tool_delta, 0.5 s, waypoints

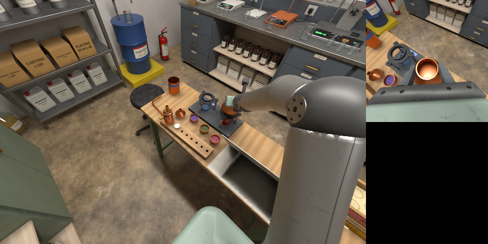R 260 572 565, 7 71 70, 100 0 -10, 56. Base. Head 46 53. Camera 765, 0 80 60, 100 0 0

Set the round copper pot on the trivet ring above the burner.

R497500502500500499489 B500499500
